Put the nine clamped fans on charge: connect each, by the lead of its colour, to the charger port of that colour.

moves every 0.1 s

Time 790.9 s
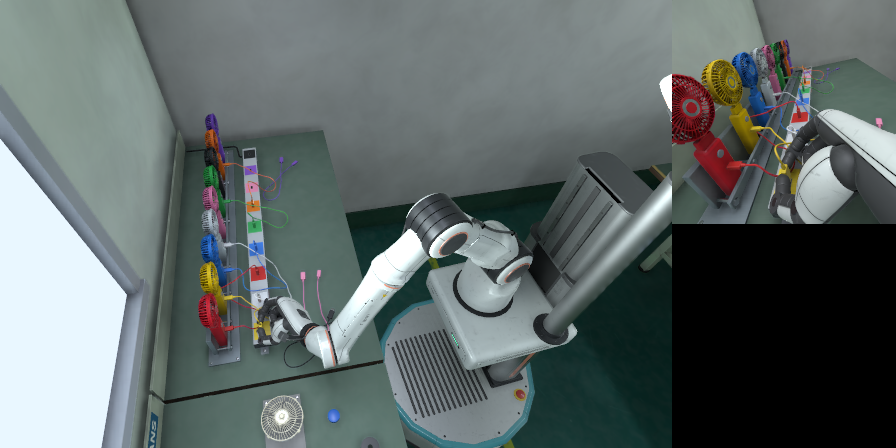C550 R445774375425566495492498600001t524551654i526583657m509564589r485561579l468559572e551650371

R499502499
R498501499
R500500502
R502500503
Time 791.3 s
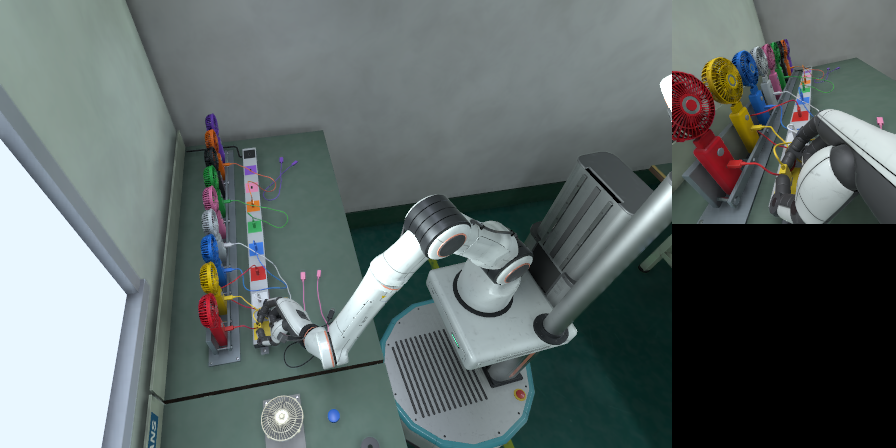C550 R444775375425566495492498600001t524551654i526583657m509564589r485561579l468559572e550651371

R503500502t501509496i501491496
R503500500
R501501499t501511495i501489495
R500501499t501509496i501491496
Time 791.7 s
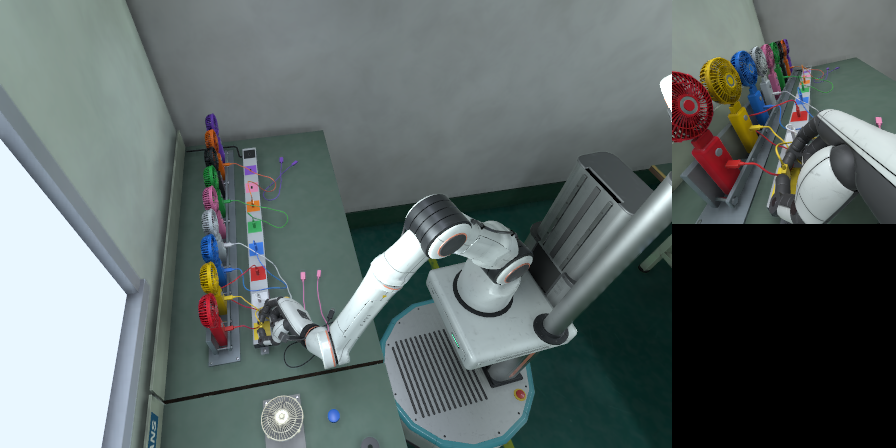C550 R445775375425566495492498600001t524551654i526583656m509564589r485561579l468559572e550651371

R499501500t501511495i502489495
R500501501t501513495i502488494
R501501502t502514494i503486493
Rt502516493i503485492
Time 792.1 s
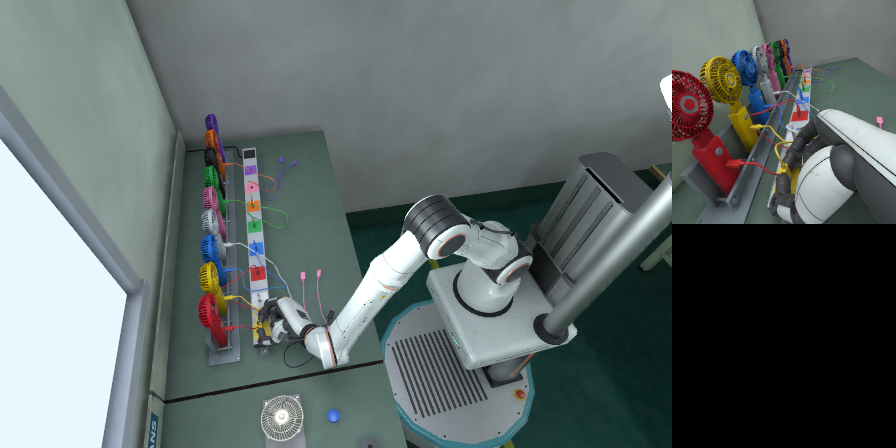C550 R445775375425566495492498600000t525552654i525583656m509564589r485561579l468559572e550651371

R501502501t502517492i503483491
R501502500
hold
hold
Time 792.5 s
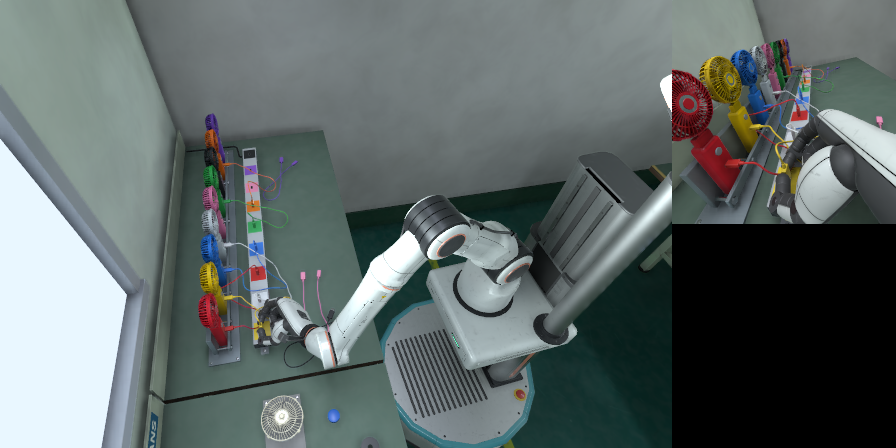C550 R445775375425566495492498600000t525552654i525583656m509564589r485561579l468559572e550651371

R501502500t502520490i504480489
R501503500t502521490
R501503500
R501504501i502479488
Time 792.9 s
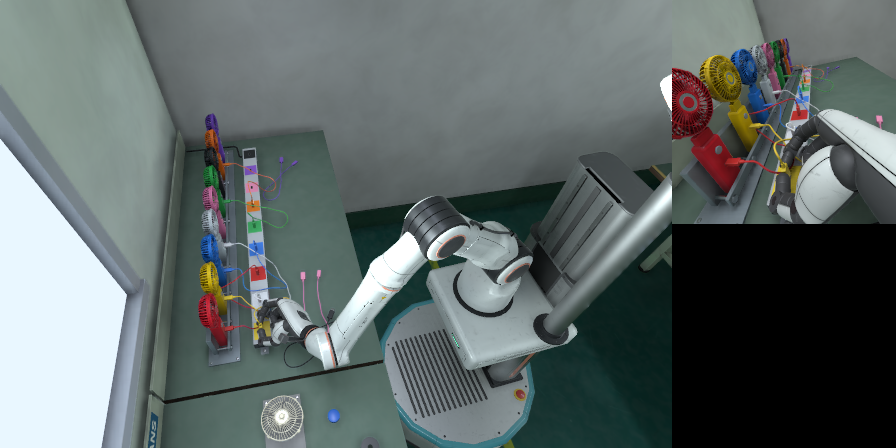C550 R445776375425566495492498600000t525553653i529583656m509564589r485561579l468559572e550652370

R501505501
R501505501
R502506501500500500500
R502507501
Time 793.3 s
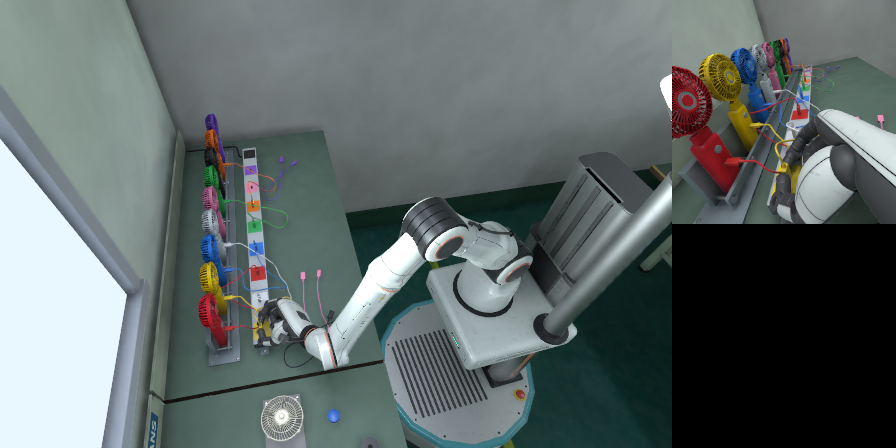C550 R444777375425565495492498600000t525553653i526583656m509564589r485561579l468559572e549652370

hold
hold
R502501501i504480488
R502499501t502514493i503485492m500499504r500499502l501499502
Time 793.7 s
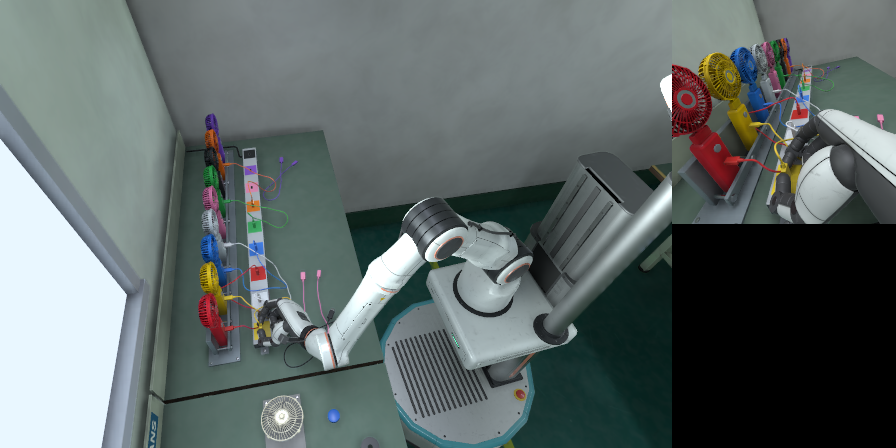C550 R445777375425566495492498600000t525553653i528583656m509564589r485561579l468559572e549653370

R502498501t500502498i500496497m500499508r500498505l502497507
R501496501t499494501i496504500m500497512r501497511l501497511
R501493501499500501500t500493501i499505500m500498511r500498507l501498509
R501489501499500502500t500493501i498505500m500500508
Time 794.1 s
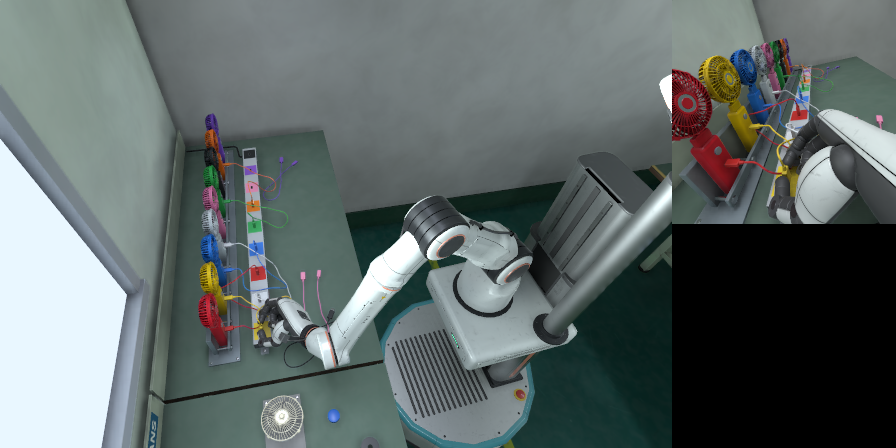C550 R445775375424565495492498600006t524547654i525587656m509561602r486558589l469556582e550652370

R501487501498499503500t500496501i499503500m500500503r500500503l501500502
R502488501t500499500i500501500m500501502l501500502
R502493501499500501500t500501500i500499500r500500503
R500497501r500499502
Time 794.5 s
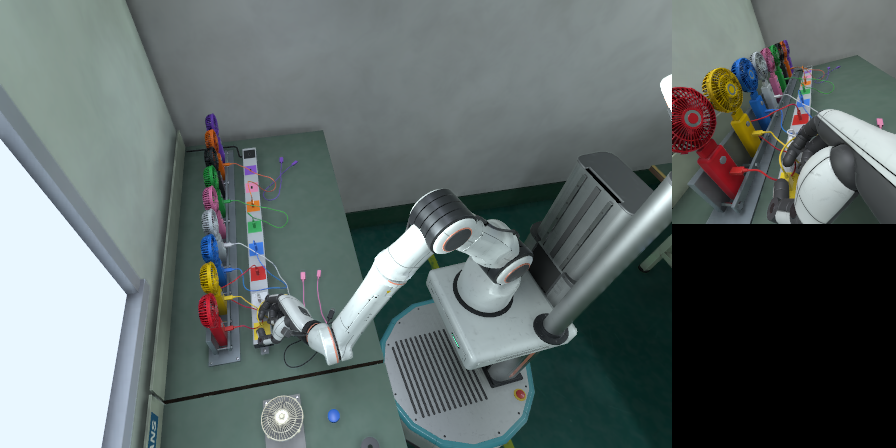C550 R445771375423563493491500600010t524545655i525589657m509562605r486558592l470556585e553649372

Rr500499502
Rt500503500i500497500
Rt500504500i500495500
Rt500504500i501495500
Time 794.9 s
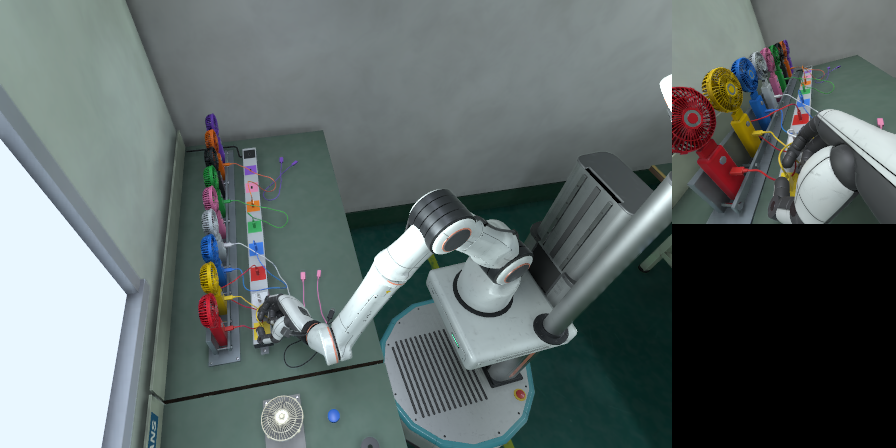C550 R445771376423563493491500600005t524548655i525585657m509562605r486557593l470556585e552649372

R501499500t500503500i501495500
Rt500503500i501495500
Rt500503500i500495500
Rt500503500i500495500
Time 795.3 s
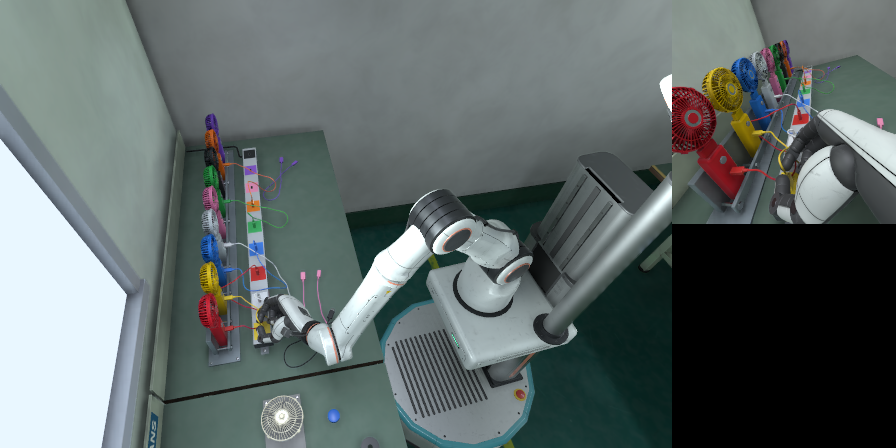C550 R445771375423563493491500600000t524551655i526580657m509562605r486557594l470556585e552649372

Rt500504500i500495500
Rt500504500i501495500
Rt500504500i501494499
Rt500500499i500499499
